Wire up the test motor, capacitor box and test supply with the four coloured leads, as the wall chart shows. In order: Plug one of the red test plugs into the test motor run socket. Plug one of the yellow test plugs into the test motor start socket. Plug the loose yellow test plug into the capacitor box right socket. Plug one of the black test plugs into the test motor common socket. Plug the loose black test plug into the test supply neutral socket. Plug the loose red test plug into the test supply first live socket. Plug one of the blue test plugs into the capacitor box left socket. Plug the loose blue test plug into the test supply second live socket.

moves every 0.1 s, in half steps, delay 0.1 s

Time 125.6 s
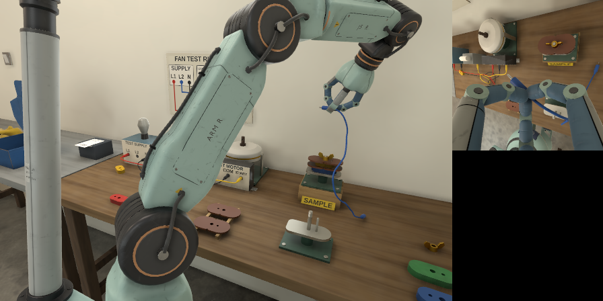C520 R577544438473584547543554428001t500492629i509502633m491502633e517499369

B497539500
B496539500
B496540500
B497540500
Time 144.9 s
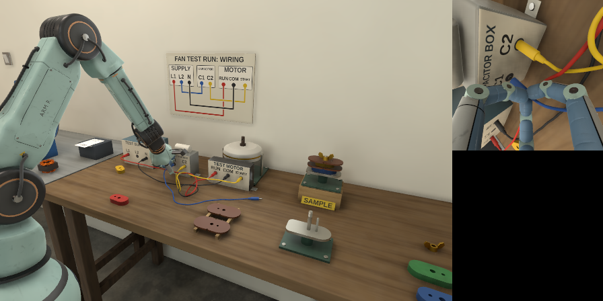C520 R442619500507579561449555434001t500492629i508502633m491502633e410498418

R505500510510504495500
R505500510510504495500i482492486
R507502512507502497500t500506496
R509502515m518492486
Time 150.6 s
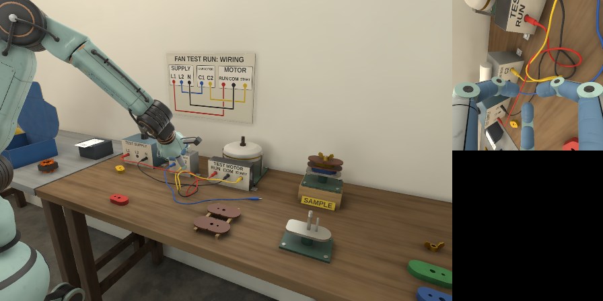C520 R461595465511575566450561439026t500479633i518511632m481511633e388492411

R528500487 B500516500
R525500488 B500515500
R528500487 B501514500
R525500488 B501514500
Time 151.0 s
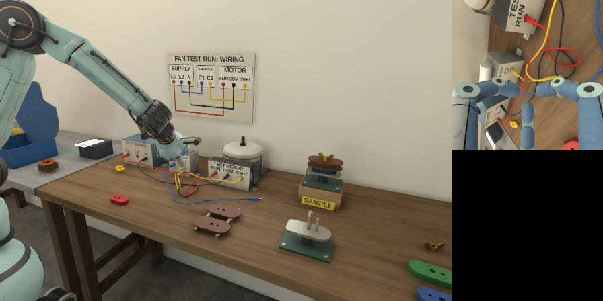C520 R461595465511575566450561439026t500479633i518511632m481511633e386493413

R524500489 B500513500
R521500490 B500512500
R521500490 B500512500
R520500491 B500511500
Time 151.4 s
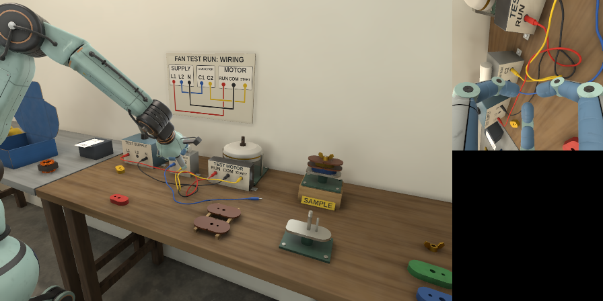C520 R461595465511575566450561439026t500479633i518511632m481511633e385495415

R517500492 B500510500
R514500493 B500508500
R513500494 B500507500
R510500495 B500506500
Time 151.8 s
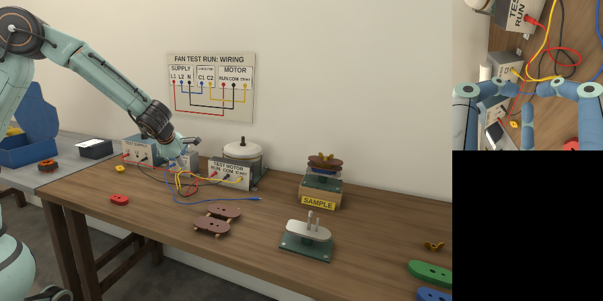C520 R461595465511575566450561439026t500479633i518511632m481511633e384496417

R509500494 B500505500
R508500495 B500504500
B500503500
R503500499
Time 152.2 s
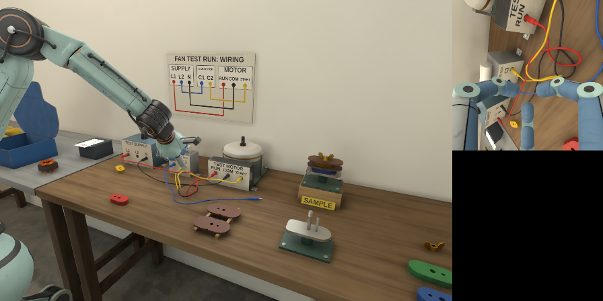C520 R461595465511574566450561439026t500479633i518511632m481511633e383497417

hold
hold
hold
hold
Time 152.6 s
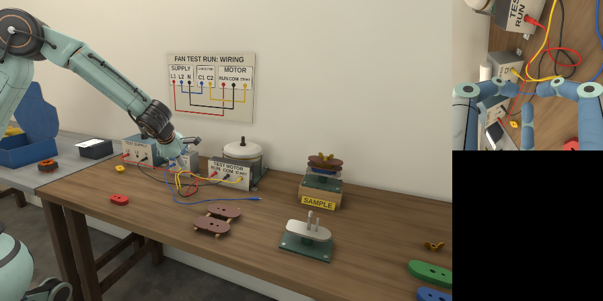C520 R461595465511574566450561439026t500479633i518511632m481511633e383497418

R524502492498504499500
R554506483497508498500
R585512476495516497500
R605518475492524495500
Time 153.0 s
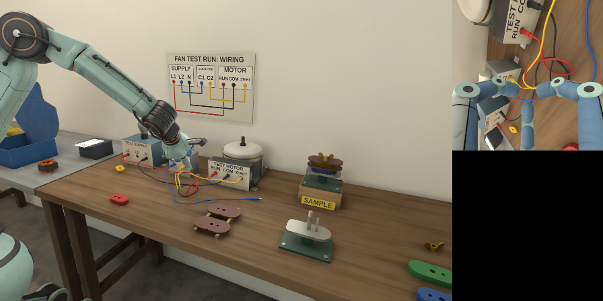C520 R469596463515576564448561440026t500479633i518511632m481511633e386499417

R618526472487534491500
R626532475482542491500
R629542481479548491500
R626552486479552491500
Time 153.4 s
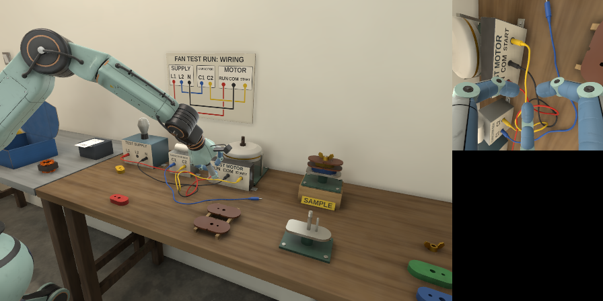C520 R495603456533581549436557449026t500479633i518511632m482511633e397507418

R609558494480548490500
R591560499484540492500
R562556504490524493500
R537548505
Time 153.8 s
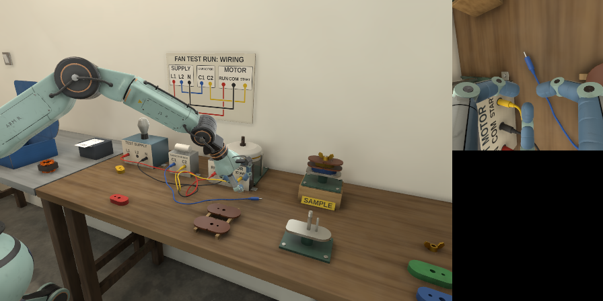C520 R517615454548584525424554463026t500479633i518511632m482511633e409522423

R518528505
R506510502500502500500
hold
hold
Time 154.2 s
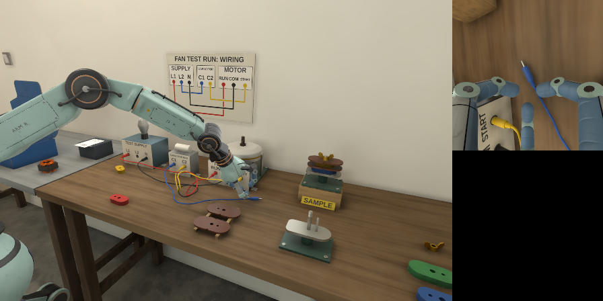C520 R521621455549584523424554465026t500479633i518511632m482511633e413529424

R508508505m501500500
R517518511t500502499i497498499m504498498
R518524512501498498500t500502500i498498501m502499500
R516524508t500502499i498499499m503498498
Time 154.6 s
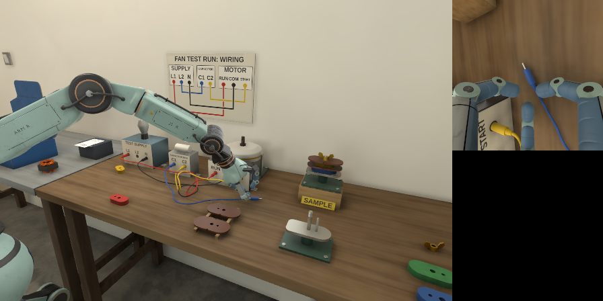C520 R523623456549584523424554464024t500480632i517510632m483510632e414532424

R513522506t500499500i501500500m500499500
R510522507t500500501i500500501
R507520504t500500501i500500501
R503518502
